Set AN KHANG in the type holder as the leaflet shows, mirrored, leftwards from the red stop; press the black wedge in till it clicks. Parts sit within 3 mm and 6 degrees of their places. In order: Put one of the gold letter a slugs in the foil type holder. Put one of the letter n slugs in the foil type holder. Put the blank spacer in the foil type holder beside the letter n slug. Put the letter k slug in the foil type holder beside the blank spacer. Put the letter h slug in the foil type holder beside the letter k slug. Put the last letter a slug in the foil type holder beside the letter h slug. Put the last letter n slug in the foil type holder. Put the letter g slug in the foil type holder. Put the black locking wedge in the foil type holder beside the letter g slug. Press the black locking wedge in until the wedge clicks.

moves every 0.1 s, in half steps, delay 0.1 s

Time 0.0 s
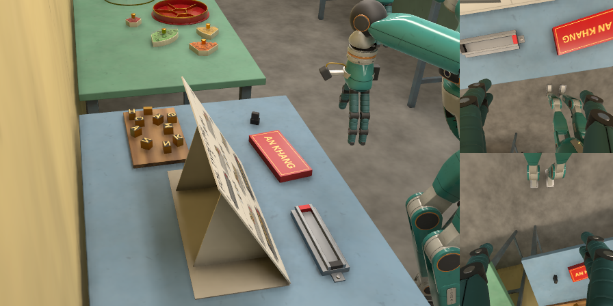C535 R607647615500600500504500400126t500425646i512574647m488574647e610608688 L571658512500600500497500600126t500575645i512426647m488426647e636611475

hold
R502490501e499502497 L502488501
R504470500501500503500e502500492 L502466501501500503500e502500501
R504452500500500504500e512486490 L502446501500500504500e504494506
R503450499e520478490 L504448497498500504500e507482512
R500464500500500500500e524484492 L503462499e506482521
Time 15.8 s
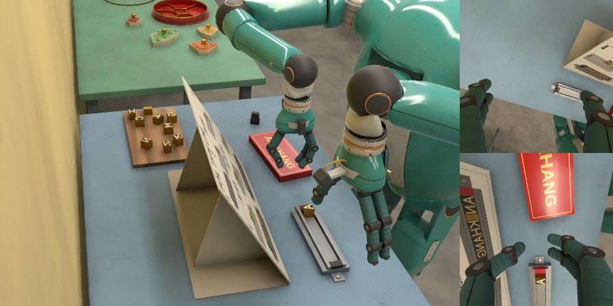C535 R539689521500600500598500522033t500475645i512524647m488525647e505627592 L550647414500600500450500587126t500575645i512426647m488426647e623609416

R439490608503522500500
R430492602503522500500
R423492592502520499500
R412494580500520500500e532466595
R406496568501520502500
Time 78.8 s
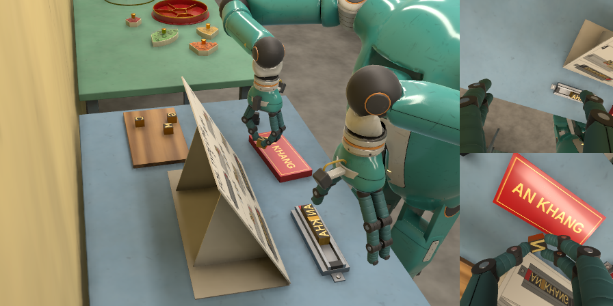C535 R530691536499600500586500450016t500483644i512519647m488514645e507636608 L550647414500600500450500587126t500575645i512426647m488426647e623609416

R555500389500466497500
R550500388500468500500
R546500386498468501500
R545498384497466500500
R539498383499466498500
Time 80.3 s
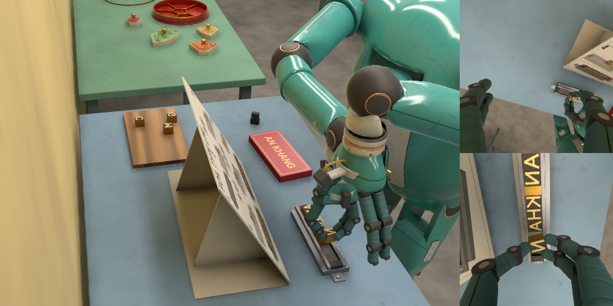C535 R558696458500600501597500525016t500483645i512519647m488514646e539635531 L550647414500600500450500587126t500575645i512426647m488426647e623609416

hold
hold
R500500500
hold
R499502498501516502500
R498504494501538502500
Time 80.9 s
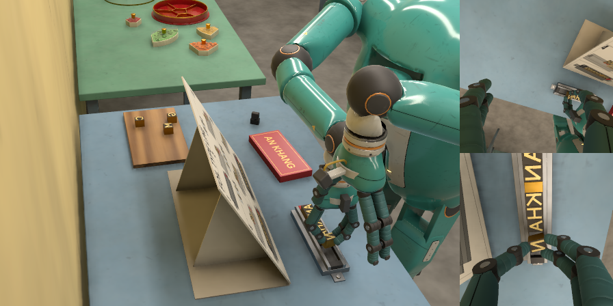C535 R558696458500600500597500524016t500483645i512519647m488514646e539636531 L550647414500600500450500587126t500575645i512426647m488426647e623609416

R499508496500536500500
R500510497
R500510500
R500510500
R498510501
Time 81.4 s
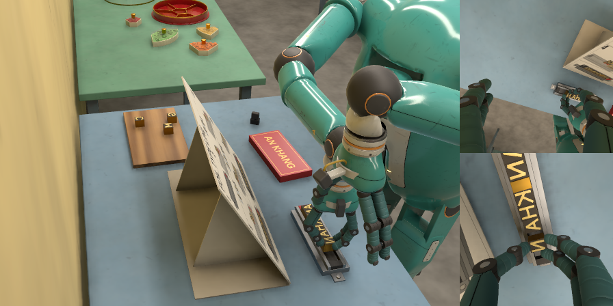C535 R557699457500600500600500505016t500483645i512519647m488514646e540638531 L550647414500600500450500587126t500575645i512426647m488426647e623609416

R499508506
R499504508
R497502510
R497504510
hold
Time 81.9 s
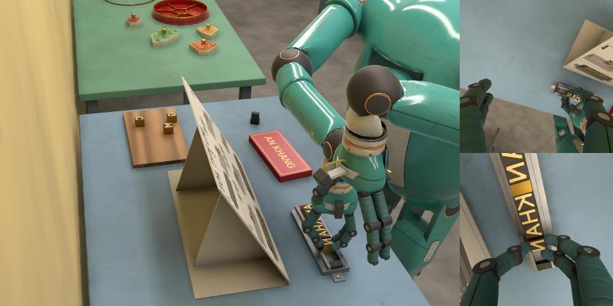C535 R557700459500600500600500505016t500483645i512519647m488514646e539639532 L550647414500600500450500587126t500575645i512426647m488426647e623609416

R500502503
hold
hold
R500500500
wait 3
Rt500508497i500488496
Rt500504499i500495498
Rt500499500i500501500
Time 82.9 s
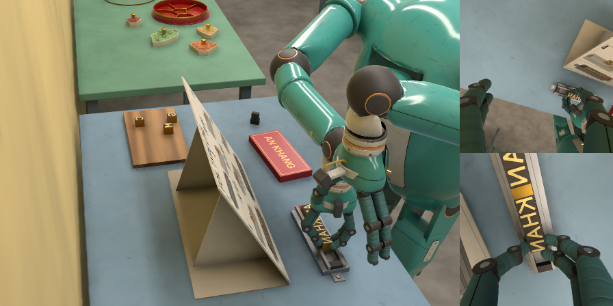C535 R557700460500600500600500505017t500483645i512519646m488514646e538639532 L550647414500600500450500587126t500575645i512426647m488426647e623609416

Rt500498500i500502500m500502500
Rt500497500i500503500m500504500
Rt500496500i500504500m500505500
Rt500494500i500506500m500509500
hold
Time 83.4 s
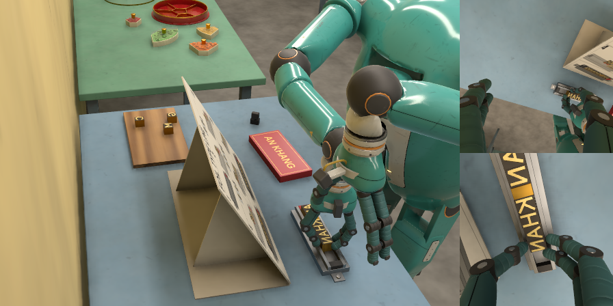C535 R557700460500600500600500505027t500477646i512524647m488519646e538639532 L550647414500600500450500587126t500575645i512426647m488426647e623609416

Ri500501500
hold
hold
R500494500
R500484503
R497470507501504502500
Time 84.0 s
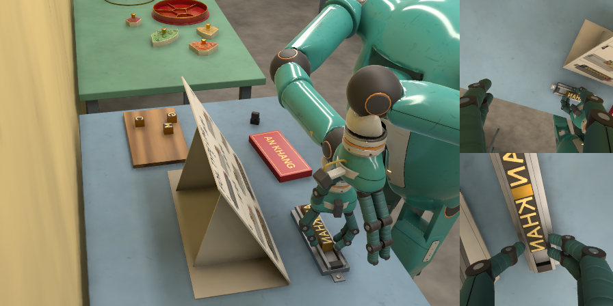C535 R557699460500600500600500505033t500475645i512525647m488524646e538638533 L550647414500600500450500587126t500575645i512426647m488426647e623609416

R495460514501508502500
R489466530500516500500
R480482551500528500500
R472490577500542500500
R466492596500552500500
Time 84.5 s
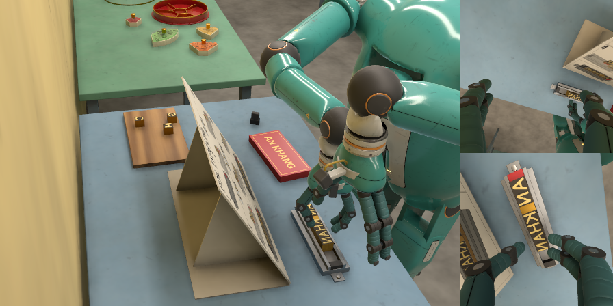C535 R554692469499600500599501488033t500475645i512525647m488524646e527637542 L550647414500600500450500587126t500575645i512426647m488426647e623609416

R465492609502556499500
R467490615502560499500
R465488616502562499500e447508605
R464486617502562499500e451484609
R464486617502562499500e459474614
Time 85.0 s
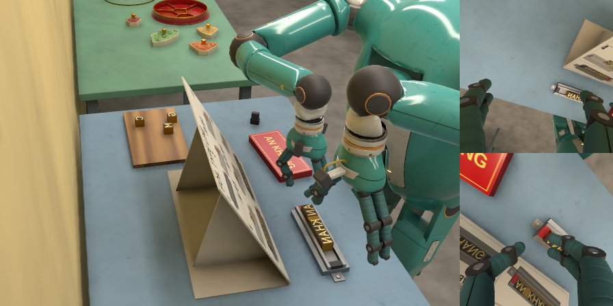C535 R544689499499600499578500438033t500475645i512525647m488524646e511640570 L550647414500600500450500587126t500575645i512426647m488426647e623609416

R464486617502562499500e471480617
R461488617502562499500
R457488615502562499500
R453488613502562499500
R449490611503562500500
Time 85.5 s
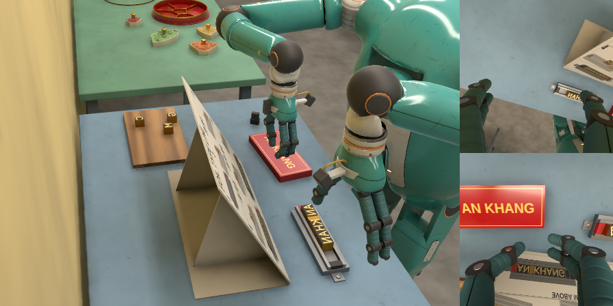C535 R532685530500600499530500405033t500475645i512525647m488524646e507635605 L550647414500600500450500587126t500575645i512426647m488426647e623609416

R444492607503562500500
R439494603502562499500
R431498599500562500500
R425500594501562502500
R415504588501560502500
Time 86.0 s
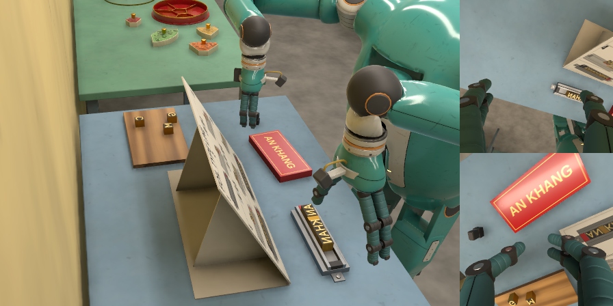C535 R515684559500600500471500404033t500475645i512525647m488524646e516626636 L550647414500600500450500587126t500575645i512426647m488426647e623609416

R410508580500560500500
R404512572500562500500
R398514564501562502500
R395518553501560502500
R394522541501558502500
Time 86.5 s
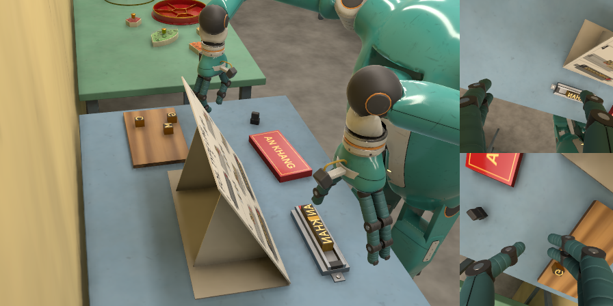C535 R488686578500600500423500436033t500475645i512525647m488524646e522623645 L550647414500600500450500587126t500575645i512426647m488426647e623609416

R405522532501552502500
R420520523500544503500
R443518514500530503500
R469518505501516502500
R488512501501506502500
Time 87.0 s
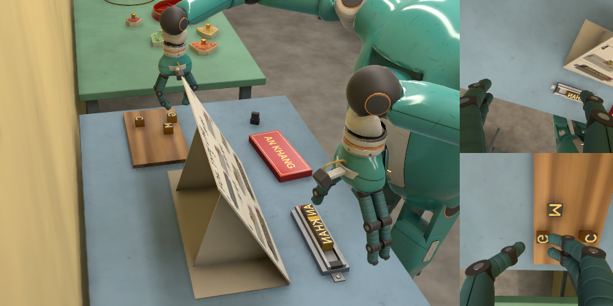C535 R467692585500600500404500471033t500475645i512525647m488524646e518628639 L550647414500600500450500587126t500575645i512426647m488426647e623609416

R497506500
hold
R500500500
hold
R499504498
R498512497
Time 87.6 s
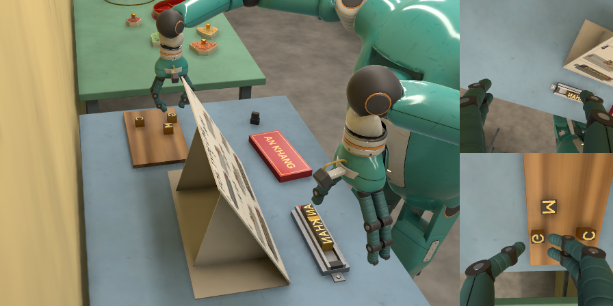C535 R466693585499600500404500473033t500475645i512525647m488524646e518629639 L550647414500600500450500587126t500575645i512426647m488426647e623609417

R498522497
R496528498499498498500
R496528498
R499524498500500500500
R500514500
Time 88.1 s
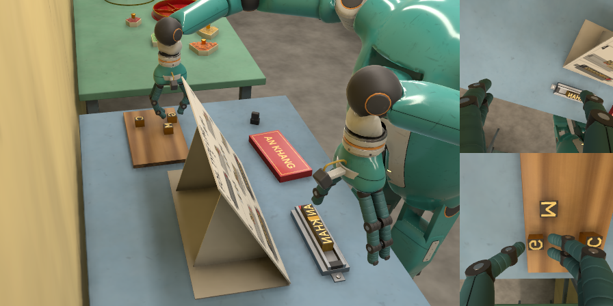C535 R465699584500600500404500472033t500475645i512525647m488524646e517632638 L550647414500600500450500587126t500575645i512426647m488426647e623609416

hold
hold
Rt500502500i500499500
Rt500510500i500490500m500491500
Rt500512500i500488500m500489500
Rt500505500i500492500m500493501
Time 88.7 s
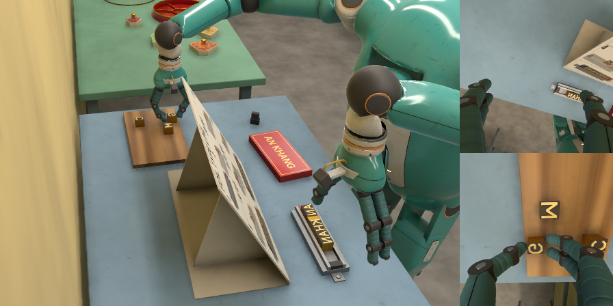C535 R465701584500600500404500472021t500481646i512519647m488519647e518632638 L550647414500600500450500587126t500575645i512426647m488426647e623609416

Rt500501498i500501499m500501499
Rt500506496i500499497m500498497
Rt500509495i500496497m500495497
R500492500t500508497
R502480499t500508498i500495499m500491498
